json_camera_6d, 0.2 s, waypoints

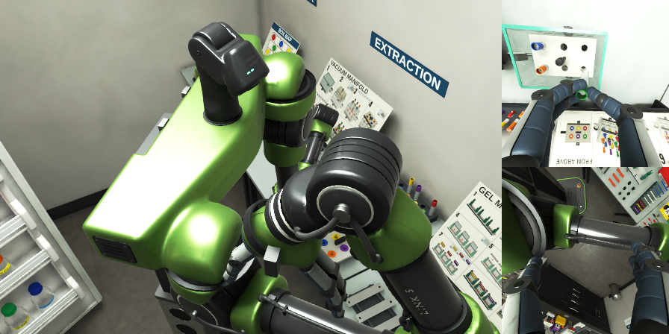R 42 158 562, 7 70 71, 95 17 -26, 126, tips 0 -75 146, 12 74 147, -12 74 147. L 234 -63 1656, 6 68 73, -39 -65 65, 2, tips 0 9 143, 12 -7 145, -12 -12 146. Base. Camera 2148, -7 -70 -71
{"right": {"position": [0.042, 0.158, 0.562], "rotation": [0.300, -0.692, 0.657, 0.951, 0.166, -0.260], "gripper": 0.126, "thumb": [0.000, -0.075, 0.146], "index": [0.012, 0.074, 0.147], "middle": [-0.012, 0.074, 0.147]}, "left": {"position": [0.234, -0.063, 1.656], "rotation": [-0.917, 0.326, -0.231, -0.395, -0.652, 0.647], "gripper": 0.002, "thumb": [0.000, 0.009, 0.143], "index": [0.012, -0.007, 0.145], "middle": [-0.012, -0.012, 0.146]}, "base": [0.000, 0.000, 0.000]}

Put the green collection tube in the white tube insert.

{"right": {"position": [0.042, 0.158, 0.562], "rotation": [0.300, -0.692, 0.656, 0.951, 0.165, -0.261], "gripper": 0.126, "thumb": [0.000, -0.075, 0.146], "index": [0.012, 0.074, 0.147], "middle": [-0.012, 0.074, 0.147]}, "left": {"position": [0.234, -0.049, 1.675], "rotation": [-0.926, 0.321, -0.198, -0.361, -0.602, 0.713], "gripper": 0.000, "thumb": [0.000, -0.002, 0.138], "index": [0.012, 0.002, 0.141], "middle": [-0.012, 0.002, 0.140]}, "base": [0.000, 0.000, -0.001]}
